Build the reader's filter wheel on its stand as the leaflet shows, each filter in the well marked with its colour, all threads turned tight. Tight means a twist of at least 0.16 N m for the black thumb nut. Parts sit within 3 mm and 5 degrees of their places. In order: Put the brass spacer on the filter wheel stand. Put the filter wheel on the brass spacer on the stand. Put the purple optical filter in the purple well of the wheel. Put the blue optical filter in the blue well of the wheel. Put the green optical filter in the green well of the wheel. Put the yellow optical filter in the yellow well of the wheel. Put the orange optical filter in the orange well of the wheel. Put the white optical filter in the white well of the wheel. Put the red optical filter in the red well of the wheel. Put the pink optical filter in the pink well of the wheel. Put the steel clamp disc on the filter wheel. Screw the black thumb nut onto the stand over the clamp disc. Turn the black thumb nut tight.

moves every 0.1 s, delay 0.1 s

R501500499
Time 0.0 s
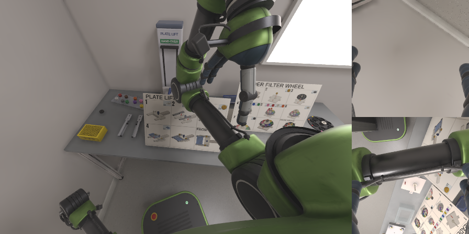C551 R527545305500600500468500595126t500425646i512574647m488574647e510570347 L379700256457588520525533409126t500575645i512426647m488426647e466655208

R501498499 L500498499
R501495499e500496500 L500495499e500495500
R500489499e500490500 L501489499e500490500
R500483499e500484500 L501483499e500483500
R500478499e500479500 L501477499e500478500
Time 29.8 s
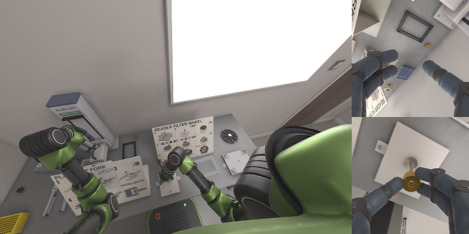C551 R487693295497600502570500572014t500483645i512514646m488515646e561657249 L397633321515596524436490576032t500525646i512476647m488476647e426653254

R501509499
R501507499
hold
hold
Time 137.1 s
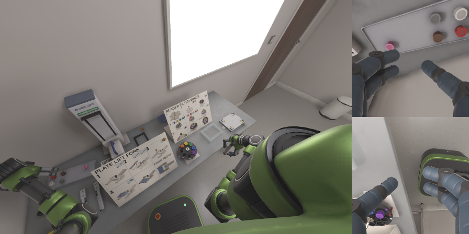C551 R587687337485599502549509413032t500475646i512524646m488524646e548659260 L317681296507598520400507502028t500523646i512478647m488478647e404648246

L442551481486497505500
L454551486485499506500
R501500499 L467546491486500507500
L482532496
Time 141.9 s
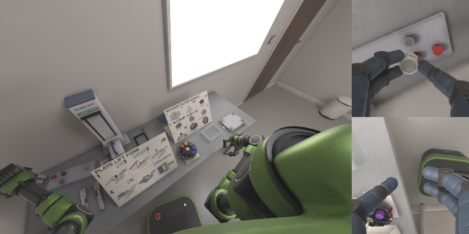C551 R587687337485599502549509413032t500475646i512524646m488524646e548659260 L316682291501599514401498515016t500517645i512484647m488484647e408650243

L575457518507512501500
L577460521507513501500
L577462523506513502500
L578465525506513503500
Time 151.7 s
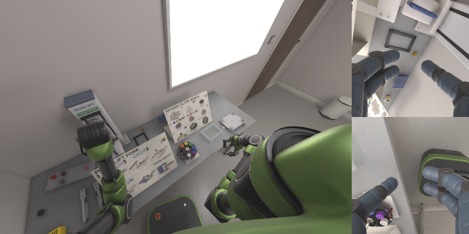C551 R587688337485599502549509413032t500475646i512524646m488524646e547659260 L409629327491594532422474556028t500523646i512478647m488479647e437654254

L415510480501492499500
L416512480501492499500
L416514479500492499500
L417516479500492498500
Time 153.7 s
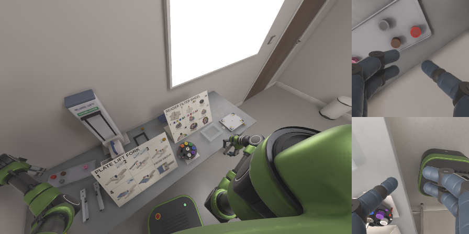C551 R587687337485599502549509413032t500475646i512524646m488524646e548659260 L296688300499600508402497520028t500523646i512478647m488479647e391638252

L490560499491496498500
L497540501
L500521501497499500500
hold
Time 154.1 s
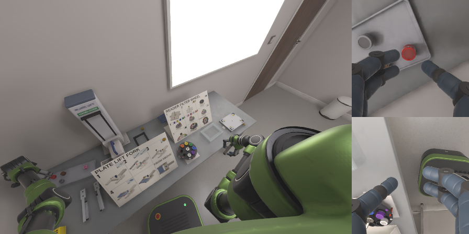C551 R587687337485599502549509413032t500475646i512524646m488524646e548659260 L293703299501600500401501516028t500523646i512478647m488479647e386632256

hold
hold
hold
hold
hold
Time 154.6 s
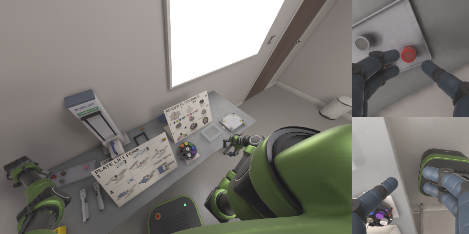C551 R587687337485599502549509413032t500475646i512524646m488524646e548659260 L293704299501600500401501516028t500523646i512478647m488479647e385631256

L502499501
L503499500
hold
hold
hold
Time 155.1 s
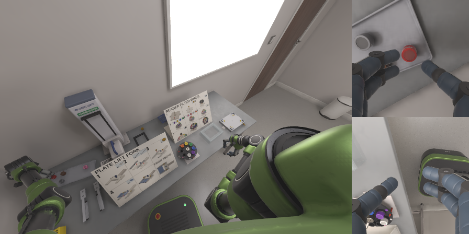C551 R587687337485599502549509413032t500475646i512524646m488524646e548659260 L294704300501600500401501516028t500523646i512478647m488479647e386632256

L501504500500502501500t500502500i500498500m500497500
L500510501500504501500
L501516501500504501500m500498500
L501518500
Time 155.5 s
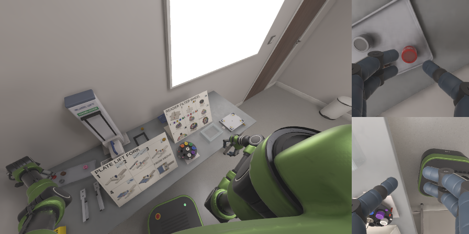C551 R587687337485599502549509413032t500475646i512524646m488524646e548659260 L294707300500600500402500519032t500525646i512476647m488476647e385631257

L501517500
L501515499500501500500
L501510499
hold
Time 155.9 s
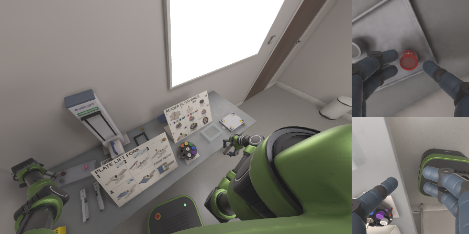C551 R587687337485599502549509413032t500475646i512524646m488524646e548659260 L294712300500600500402500520032t500525646i512476647m488476647e384629258

hold
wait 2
L501499500500499500500t500495500i500506500m500505500
hold
L501499500500498500500t500495500i500506500m500505500
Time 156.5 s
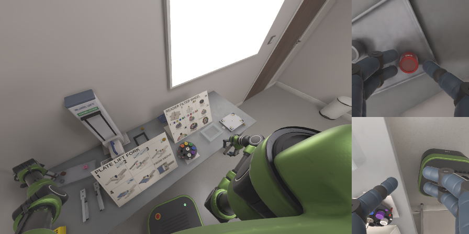C551 R587687337485599502549509413032t500475646i512524646m488524646e548659260 L294713300500600500402500520027t500523646i512479647m488478647e383629258

Lt500495500i500506500m500505500
L501499499500498500500t500495500i500506500m500505500
L501499499500498500500t500499500i500501500m500505500
Lt500498499i500502499m500501499
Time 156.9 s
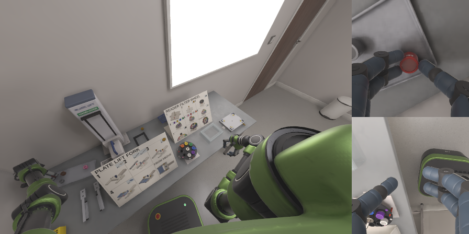C551 R587687337485599502549509413032t500475646i512524646m488524646e548659260 L294713300500600500402500518018t500519646i512483648m488483647e383628258

L501499499500498500500t500495498i500505498m500503499
Lt500491497i500507498m500505498
L501499499500498500500t500490496i500508497m500506498
L501497499500498500500t500491497
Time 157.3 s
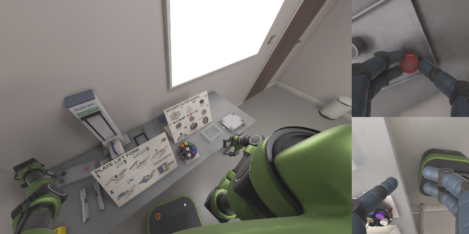C551 R587687337485599502549509413032t500475646i512524646m488524646e548659260 L294713300500600500401500516017t500518645i512484647m488484647e383628258

L501493499m500506498
L501482499501502500500
L502469499502505500500
L504452498506504498500
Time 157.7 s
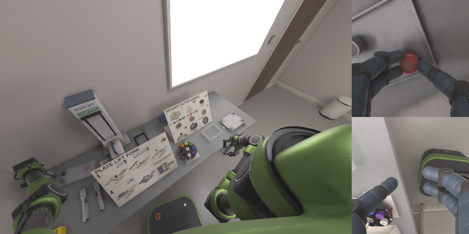C551 R587687337485599502549509413032t500475646i512524646m488524646e548659260 L294710300500600500401500516016t500517645i512484647m488484647e385630257

L507437498510502496500
L516427497513500494500
L527424498514501494500
L543429500514502495500
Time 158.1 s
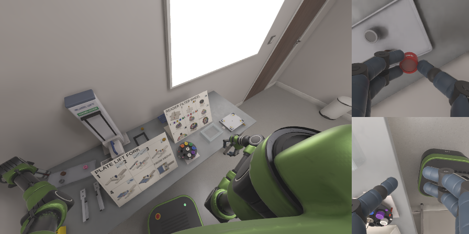C551 R587687337485599502549509413032t500475646i512524646m488524646e548659260 L296691300504599510402502518016t500517645i512484647m488484647e390637252

L556436503513504496500
L568447508512505498500
L575456512511507499500
L579464516510508501500
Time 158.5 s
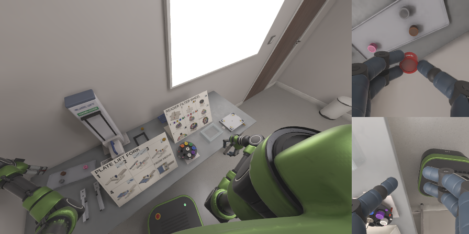C551 R587687337485599502549509413032t500475646i512524646m488524646e548659260 L313672302507597524402502522016t500517645i512484647m488484647e401646247

L581470519509509502500
L582473522507510504500
L582476523506510505500
L582477525505511506500
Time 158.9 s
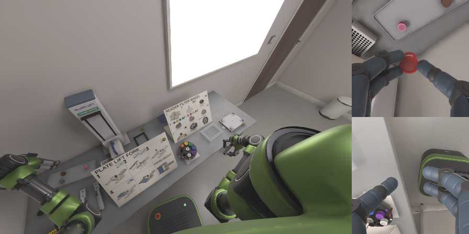C551 R587687337485599502549509413032t500475646i512524646m488524646e548659260 L338662308506595532405495531016t500517645i512484647m488484647e416653244

L583478525504512507500
L582479526503513509500
L582479527503513510500
L581479527502513510500
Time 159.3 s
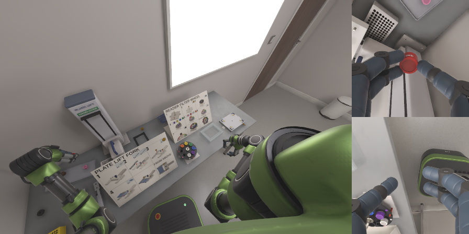C551 R587687337485599502549509413032t500475646i512524646m488524646e547659260 L363655316502594535411486542016t500517645i512484647m488484647e429657240

L581479527501513510500
L581479527499513510500
L581480527498513511500
L582480527497513510500
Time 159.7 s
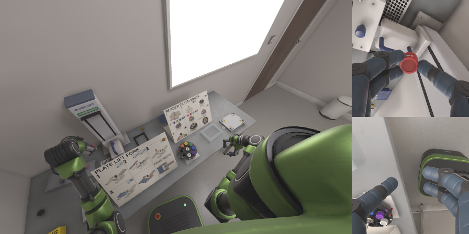C551 R587688337485599502549509413032t500475646i512524646m488524646e547659260 L388649325495593535420475554016t500517645i512484647m488484647e437658239

L582480526497512510500
L582480525496512510500
L582480525495511510500
L582481524495511509500
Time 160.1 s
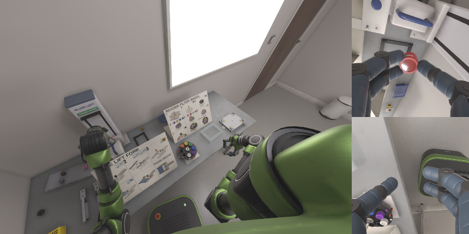C551 R587688337485599502549509413032t500475646i512524646m488524646e547659260 L414643334488594533431469565016t500517645i512484647m488484647e442657245

L583482523494510508500
L583484521494509507500
L584485520493508506500
L584488518493507505500
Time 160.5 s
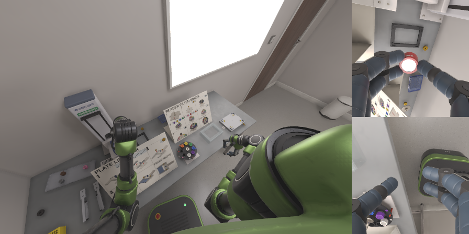C551 R587688337485599502549509413032t500475646i512524646m488524646e547659260 L440637341482594528442467574016t500517645i512484647m488484647e450653257

L585490517493506504500
L585496514493505503500
L586501511493503502500
L584510506493501500500i500509497m500507497
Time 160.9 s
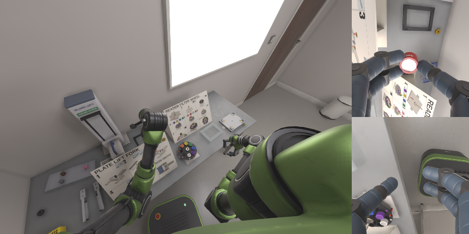C551 R587688337485599502549509413032t500475646i512524646m488524646e547659260 L466635347479595522448470580016t500517645i512484647m488484647e463647266

L582520502493499499500
L575534498494497497500
L568546495494495496500
L556559492495493494500
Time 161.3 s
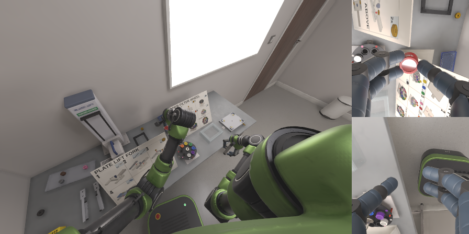C551 R586688337485599502549509413032t500475646i512524646m488524646e547659260 L492642348479597514447477581016t500517645i512484647m488484646e474642268

L544569491495490492500
L532577490496487491500
L522580491496485490500
L514577492496484489500
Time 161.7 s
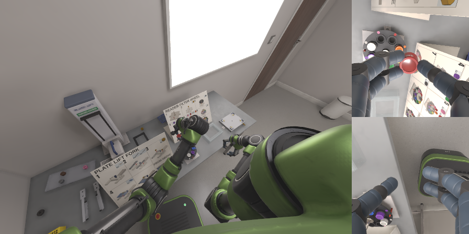C551 R586688337485599502549509413032t500475646i512524646m488524646e547659260 L506664346485599507437486576016t500517645i512484647m488484646e475643265

L508570494497484489500
L503559496497485490500
L501548497498487492500
L499538499499491494500
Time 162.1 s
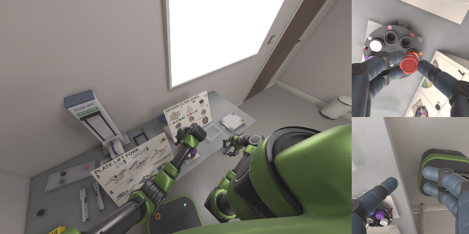C551 R586688337485599502549509413032t500475646i512524646m488524646e547659260 L510686344496600501424496564016t500517645i512484647m488484646e473645265

L499533499
L499530499
L499528499
L499520498
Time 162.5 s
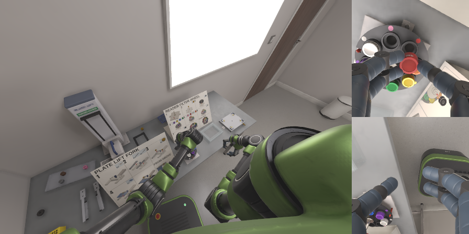C551 R586688337485599502549509413032t500475646i512524646m488524646e547659260 L510697344499600500420500560016t500517645i512484647m488484646e472645264

L499511498500500500500
hold
hold
hold
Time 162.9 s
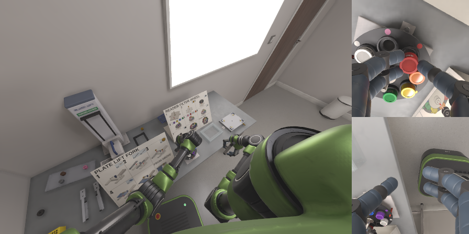C551 R586688337485599502549509413032t500475646i512524646m488524646e547659260 L510701344499600500420500560016t500517645i512484647m488484646e472645264

hold
hold
L499499499
L498499499
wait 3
L499501499499500500500
L499504499498500500500
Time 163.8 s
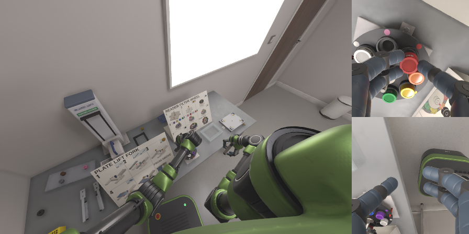C551 R586688337485599502549509413032t500475646i512524646m488524646e547659260 L509701344499600500420500560016t500517645i512484647m488484646e472645264

L499505499
L500506499
L500507498
L500507498
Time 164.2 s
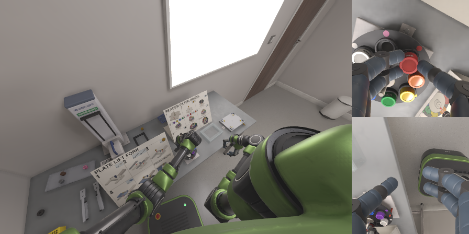C551 R586688337485599502549509413032t500475646i512524646m488524646e547659260 L509703344499600498420501560016t500517645i512484647m488484646e472645265

L500505498
L499503499
hold
hold
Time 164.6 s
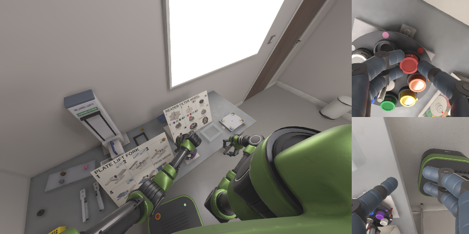C551 R586688337485599502549509413032t500475646i512524646m488524646e547659260 L509705344499600498420501560016t500517645i512484647m488484646e472645265

Lt500494499i500507498m500505499
L499500499500499500500t500498499i500502499m500502499
R499499499 Lt500501500i500499500m500499500
L500500499500498500500t500502500i500498500m500498500
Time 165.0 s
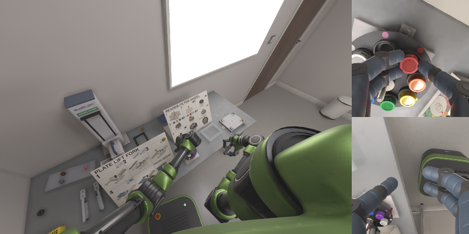C551 R586688337485599502549509413032t500475646i512524646m488524646e547659260 L509705344500600498419501559018t500519645i512483647m488484646e472645265

L500500499500498500500t500503500i500497500m500496500
L500499499500498500500t500503500i500496500m500495501
L500497499500498500500m500495501
L499494499
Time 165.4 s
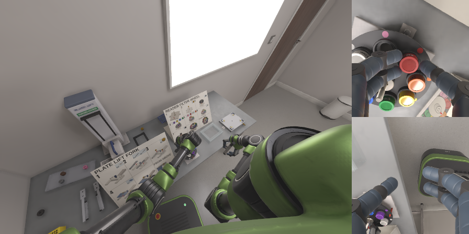C551 R586688337485599502549509413032t500475646i512524646m488524646e547659260 L509705344500600498418501557025t500522646i512480647m488480646e473644265

L499484499500501500500m500499500
L499471499501504501500i500498500
L500454498507505505500
L500439498513506509500t500501500i500499500
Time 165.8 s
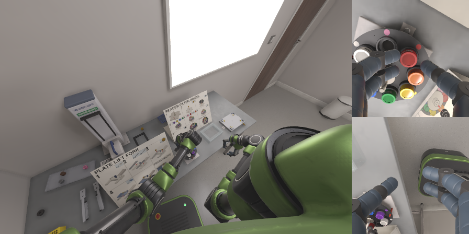C551 R586688337485599502549509413032t500475646i512524646m488524646e547659260 L509697344498600499420499559027t500522646i512478647m488479646e473645265

L498428499522504515500m500499500
L494421500527501518500
L490418503531497519500
L485418506533492517500
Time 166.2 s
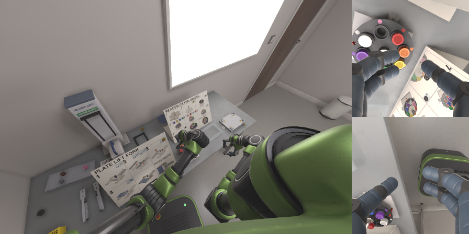C551 R586688337485599502549509413032t500475646i512524646m488524646e547659260 L508674345482595525424471558028t500523646i512478647m488478646e474647259

L478420509535487512500
L472422512536484508500
L465426515537481502500
L459430517538479497500
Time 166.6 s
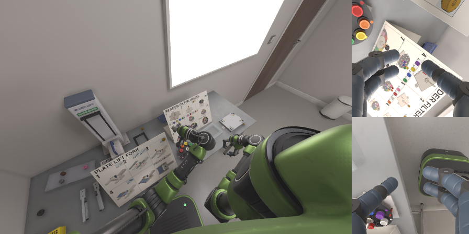C551 R586688337485599502549509413032t500475646i512524646m488524646e547659260 L500649350467578554421446530028t500523646i512478647m488478646e475647257

L452438518538477491500
L447445518538477486500
L442454517537478482500
L439462515536480478500
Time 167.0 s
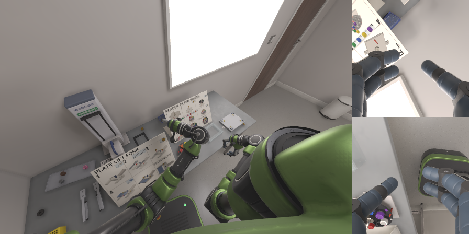C551 R586688337485599502549509413032t500475646i512524646m488524646e547659260 L484631356460556572412453488028t500523646i512478647m488478646e472647260

L437471512534481475500
L436478508533483472500
L436486505531484470500
L436492501529485468500
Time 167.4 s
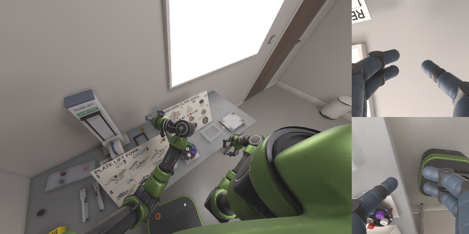C551 R586688337485599502549509413032t500475646i512524646m488524646e547659260 L465622360459540582409490460028t500523646i512478647m488478646e465649260

L437496498528486466500
L437501495527487465500
L439504492525488464500
L440507489524489463500
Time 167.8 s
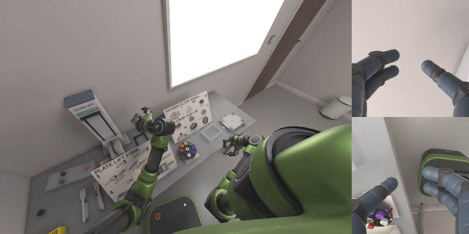C551 R586688337485599502549509413032t500475646i512524646m488524646e547659260 L445622360460530587421536451028t500523646i512478647m488478646e456652257

L442510487523489461500
L443512485522490460500
L444513483520490460500
L445514481519491459500
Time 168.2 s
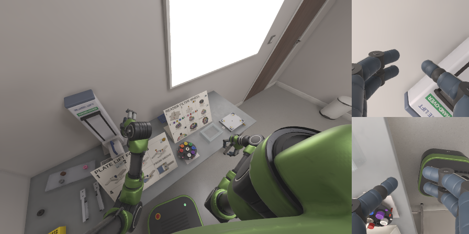C551 R587688337485599502549509413032t500475646i512524646m488524646e547659260 L427626356462525589451576458028t500523646i512478647m488478646e447655250

L447515480517491459500
L448516479516491458500
L450517478514491458500
L451518477513491458500
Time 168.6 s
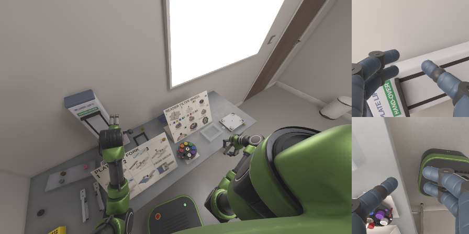C551 R587688337485599502549509413032t500475646i512524646m488524646e547659260 L411631350464525590494595471028t500523646i512478647m488478646e441657242

L451519477512491458500
L451520476511490458500
L450520475509489457500
L450521474507488456500
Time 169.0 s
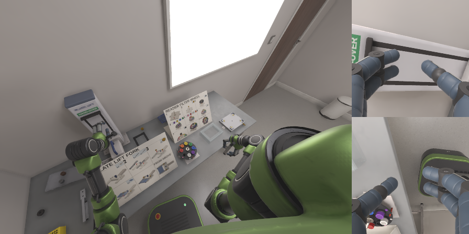C551 R587688337485599502549509413032t500475646i512524646m488524646e547659260 L395637343467530589540590484028t500523646i512478647m488478646e438658236

L450523474505487456500
L450524474504486456500
L449526473501485457500
L449527473499483458500
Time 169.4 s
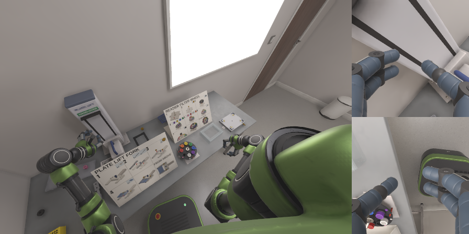C551 R587687337485599502549509413032t500475646i512524646m488524646e547659260 L379645335471541586579561497028t500523646i512478647m488478646e433658236

L449529473496482459500
L449532473493480460500
L450536474490479461500
L450539475486477463500
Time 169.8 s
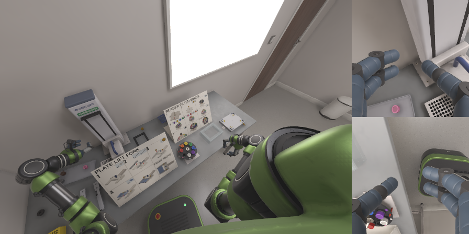C551 R587687337485599502549509413032t500475646i512524646m488524646e547659260 L363656327476558578597522514028t500523646i512478647m488478646e424656238

L453545477482476465500
L455549480478476468500
L460556483474476471500
L465560486470477475500
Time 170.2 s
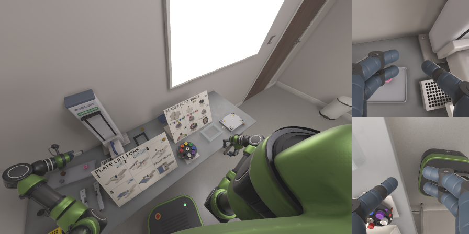C551 R587687337485599502549509413032t500475646i512524646m488524646e548659260 L349672320485581557592491537028t500523646i512478647m488478646e414652242

L472565490466478479500
L479567494463481483500
L487563498464485487500
L493555499467489491500
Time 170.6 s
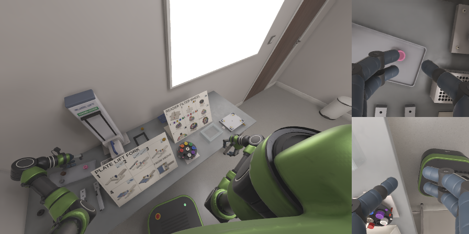C551 R587687337485599502549509413032t500475646i512524646m488524646e548659260 L341693317496598521579491560028t500523646i512478647m488478646e403646250

L497537500476494495500
hold
L501506499
hold
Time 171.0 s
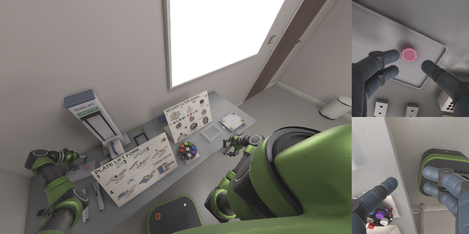C551 R587687337485599502549509413032t500475646i512524646m488524646e548659260 L340703316500600500576500565028t500523646i512478647m488478646e398640256

hold
hold
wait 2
L501499500
L502499500
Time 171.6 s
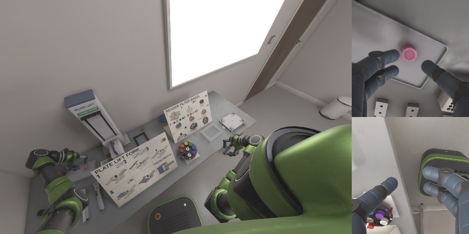C551 R587687337485599502549509413032t500475646i512524646m488524646e548659260 L340703316500600499576500565028t500523646i512478647m488478646e398641256

hold
hold
hold
L501506498501497500500t500502500i500498500m500498500
L501512498501495500500
